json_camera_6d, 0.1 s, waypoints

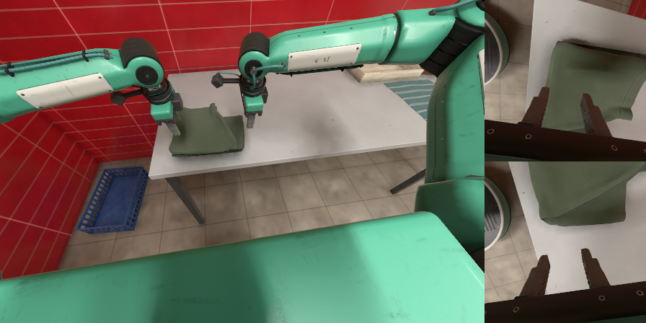R 22 -145 562, -3 42 91, -15 -90 41, 45. L -212 -117 538, -3 42 91, -16 -90 41, 45. Base. Head -9 54. Camera 550, 0 -58 -82
{"right": {"position": [0.022, -0.145, 0.562], "rotation": [-0.988, 0.127, -0.092, -0.153, -0.899, 0.410], "gripper": 0.045}, "left": {"position": [-0.212, -0.117, 0.538], "rotation": [-0.987, 0.136, -0.091, -0.161, -0.898, 0.410], "gripper": 0.045}, "base": [0.000, 0.000, 0.000], "head": [-0.149, 0.951]}

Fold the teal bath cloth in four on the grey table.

{"right": {"position": [0.034, -0.168, 0.556], "rotation": [-0.987, 0.131, -0.088, -0.158, -0.812, 0.562], "gripper": 0.045}, "left": {"position": [-0.208, -0.137, 0.533], "rotation": [-0.986, 0.136, -0.093, -0.164, -0.810, 0.563], "gripper": 0.045}, "base": [0.000, 0.000, -0.001], "head": [-0.133, 0.946]}
